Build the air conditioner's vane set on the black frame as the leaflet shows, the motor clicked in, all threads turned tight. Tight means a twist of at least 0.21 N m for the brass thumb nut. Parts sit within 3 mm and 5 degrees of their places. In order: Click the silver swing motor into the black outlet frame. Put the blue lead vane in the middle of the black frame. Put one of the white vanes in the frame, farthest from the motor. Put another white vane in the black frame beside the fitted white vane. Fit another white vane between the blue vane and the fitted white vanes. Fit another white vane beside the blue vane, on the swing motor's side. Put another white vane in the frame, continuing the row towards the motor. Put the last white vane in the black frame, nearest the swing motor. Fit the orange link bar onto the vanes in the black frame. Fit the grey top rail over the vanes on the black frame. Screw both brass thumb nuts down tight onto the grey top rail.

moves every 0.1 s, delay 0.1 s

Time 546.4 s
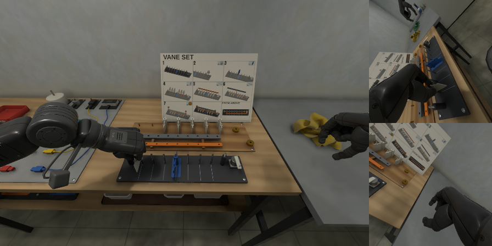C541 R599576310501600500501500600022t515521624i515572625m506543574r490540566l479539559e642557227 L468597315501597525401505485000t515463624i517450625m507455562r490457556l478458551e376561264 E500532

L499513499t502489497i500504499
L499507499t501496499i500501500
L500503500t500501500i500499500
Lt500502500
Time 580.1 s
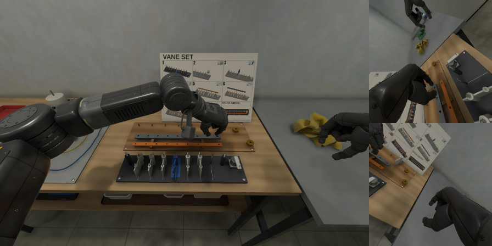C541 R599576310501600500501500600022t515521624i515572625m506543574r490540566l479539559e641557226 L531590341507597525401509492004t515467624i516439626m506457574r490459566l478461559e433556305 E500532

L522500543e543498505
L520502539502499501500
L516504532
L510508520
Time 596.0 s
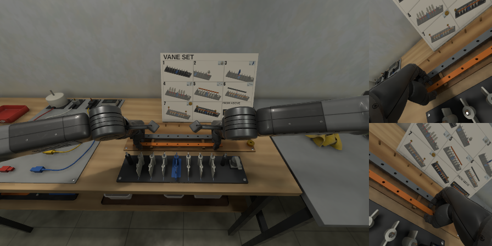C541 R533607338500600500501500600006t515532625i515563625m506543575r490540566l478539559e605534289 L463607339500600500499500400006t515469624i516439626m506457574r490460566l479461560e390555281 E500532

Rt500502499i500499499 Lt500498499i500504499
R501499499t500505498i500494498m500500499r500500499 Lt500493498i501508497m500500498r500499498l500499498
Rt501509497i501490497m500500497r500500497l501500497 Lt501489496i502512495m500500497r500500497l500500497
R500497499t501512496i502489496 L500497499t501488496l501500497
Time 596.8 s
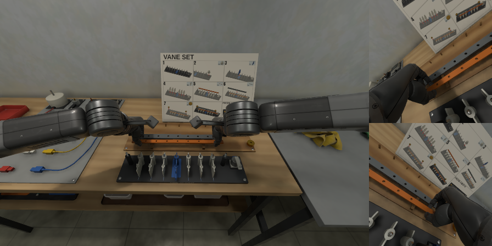C541 R533599338500600500501500600002t515535624i516560625m506543570r490540561l479539555e606530287 L463599339500600500499500400002t515467624i516442625m506456570r490460561l479461555e390551281 E500532

R507466480i501489496m500500497r500500497l500500498 L507466480
R512478464 L513478464m500500497r500499497l500499498
R515491455m500500497r500501497l500501498 L516491454
R516498453 L517497453m500500497l500499498
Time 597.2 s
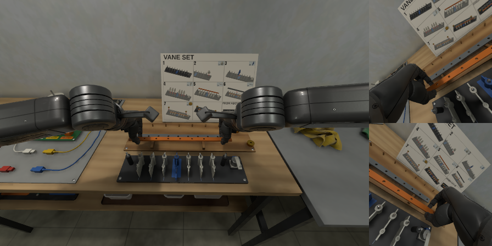C541 R537589325500600500501500600002t515535624i516560625m507544567r490540559l479540553e613525279 L467589326500600500499500400002t515466624i516442625m507456566r491459558l479460553e390546281 E500532

R515504457500500500500m500500497l500501498e519501480 L515504457m500500497r499499498e507494505
R512508465 L513507465
R507512479m500501498r499501499l500501499 L507511479
R502513492 L503514492m500499499r500498499l500499499
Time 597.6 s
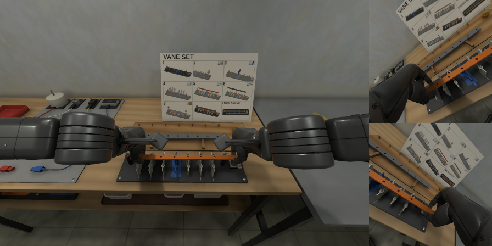C541 R542592311500600501501499600002t515535624i516560625m507544564r490541557l478541551e619526273 L472592312500600501499501400002t515466624i516441625m507456564r490459556l479459552e392545284 E500532

R500509498 L500510498
R499503499m500501499r500502499
hold
hold
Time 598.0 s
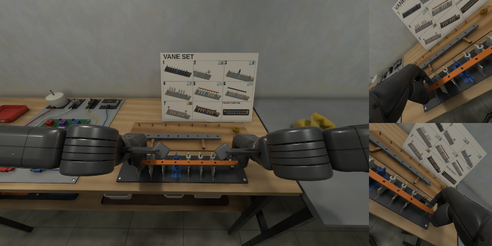C541 R542595310500600500501500600003t515535624i516560625m507545563r490542556l478541551e619527273 L472595311500600500499500400003t515466624i516441625m507455563r490457556l478458551e393546283 E500532

hold
hold
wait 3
R500500499 L500500500
R500501500 L500502500
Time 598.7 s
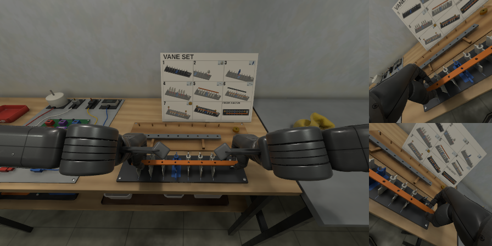C541 R542595310500600500501500600003t515535624i516560625m507545562r490543556l478541551e619527274 L472595311500600500499500400003t515466624i516441625m507455563r490457556l478458551e393546284 E500532

R500503500 L500504500
R500505499 L500504499
R500505499 L500505499
R500505499 L500505499
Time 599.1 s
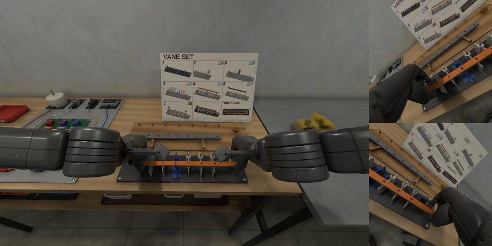C541 R542597311500600500501500600003t515535624i516560625m507545562r490543556l478541551e619529274 L472597312500600500499500400003t515466624i516441625m507455563r490457556l478458551e393548284 E500532

R500505499 L500505499
R500504499 L500504499
R500502499 L500502499
Lt503488496
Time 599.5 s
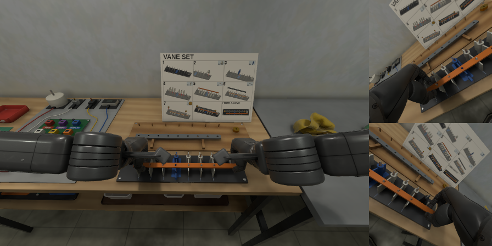C541 R542599311500600500501500600003t515535624i516560625m507545562r490543556l478541551e618530275 L472599312500600500499500400003t515466624i516442625m507455563r490457556l478458551e393549284 E500532

R500500499 L500500499
hold
Rt501509497i501491497 Lt501490497i501510497
Rt501504499i501496499 Lt500496499i500504499
R500499499t500499500i500501500 L500499499t500501500i500499500
Rt500499500i500501500 Lt500501500
Rt500498500i500502500 Lt500502500i500498500
Rt500498500i500502500 Lt500502500i500498500
Rt500498500 Lt501503500i500497500
Rt500497500m500500502r500499501l500499501 Lt500502500i499496500m500500501r500500501l500500501
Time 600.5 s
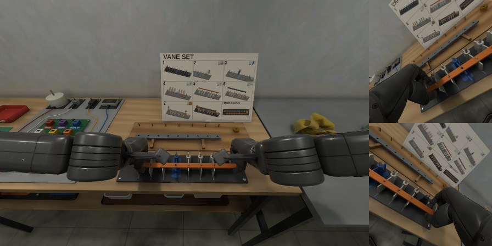C541 R542599311500600500501500600006t515533624i516563625m507545562r490543556l478541551e618530275 L472599312500600500499500400007t515469624i516439626m507455563r490457556l478458551e393549284 E500532

R499494499r500499502l501498503 L500494499m500502504r500502504l500501504
R499486499t500498500i499501500m500499505r500498506l501498505 L500486499m500501507r500501503l500501503
R499479505t500495500i499505500m500498508r500499504l500499503 L499479505t500504500i500496500m500501505r500502506l501502505
R496477514m500499505l500500502e496486497 L496477514r500500504l500500503
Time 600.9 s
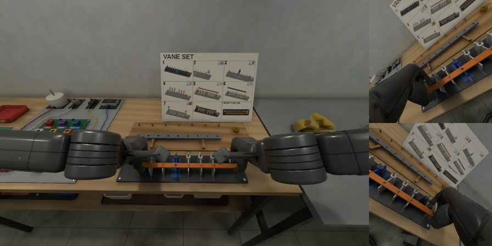C541 R542597310500600500501500600010t515530624i515564625m507545565r490542558l479540554e619529274 L472597311500600500499500400010t515471624i515435626m507457567r490458559l478459554e393548284 E500532

R493482526t500496500r500498503l500500502 L493482526t500504500m500500502r500500504l500500503
R490492537i500501500m499500502r500498503 L490492537r500500502l500500502e496498496
R488499544r500499503 L488499544m500500502r500500502e498501498
R488500545500500500500r500500502l501500502 L488500545m499500502r500500502l501500501
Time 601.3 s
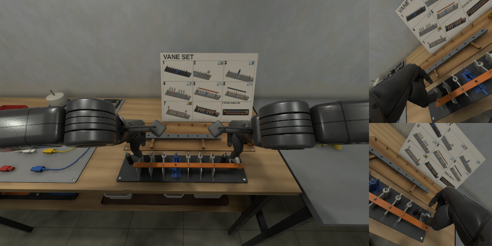C541 R539590324500600500501500600016t515525624i515569625m506544571r490539563l478539557e613525279 L469590325500600499499499400016t515475624i515432626m507457570r490459564l478460558e391545282 E500532

R488500545m500500502 L488500545m499500502r500500502l501500501
R488500544m500500502r500501502 L489500543m500500502
R490506538m500500502l500500501 L490506537m500500502r500501501
R493515526l500500501 L494516526l500501501
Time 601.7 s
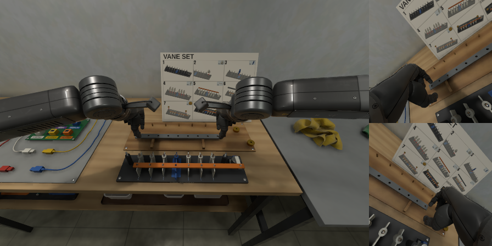C541 R534591343500600499501501600016t515525624i515569625m506543573r490540565l479539559e604527287 L464591344500600499499499400016t515475624i515431626m506457572r490459566l479460559e393548284 E500532

R497520513 L497521513e501508502
R500518504 L499517504m500499501
R500511499 L500510499
R500504498500500500500
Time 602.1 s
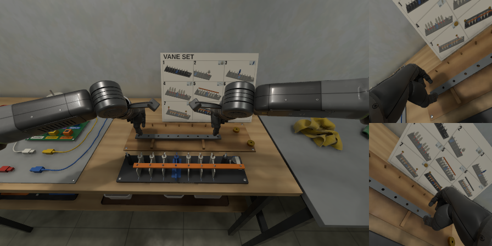C541 R532599349500600500501500600016t515525624i515569625m506543574r490540566l479539559e602531290 L462599350500600500499500400016t515475624i515431626m506457574r490460566l479461560e393551284 E500532

hold
hold
L501500499
hold
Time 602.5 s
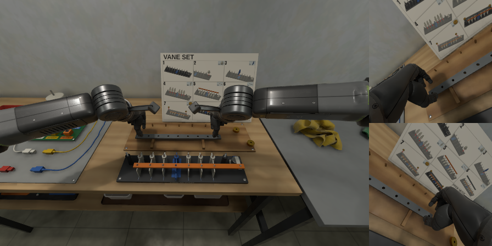C541 R532600349500600499501501600016t515525624i515569625m506543574r490540566l479539559e602531290 L463600350500600500499500400016t515475624i515431626m506456574r490460566l479461560e393551285 E500532

hold
hold
R501507498 L500506498
R502514498501500500500 L500514498
R502516498e499507503 L500516499
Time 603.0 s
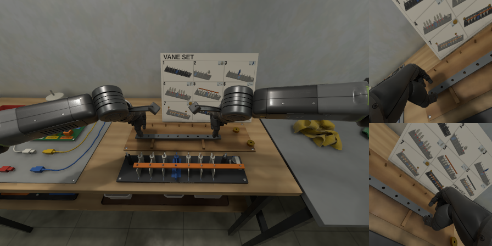C541 R533602349500600499501501600016t515525624i515569625m506543574r490540566l479539559e602533291 L463602349500600500499500400016t515475624i515431626m506456574r490460566l479461560e393553285 E500532

R501512499t500502500i500498500e499504502 L500512499t500498500i500504499
R500507499t500504500i500495500e498502502 L500507498t500496500i500506499
R500502499 L500502499t500496500i500506500
R500500499t500504500i500495500 Lt500496500
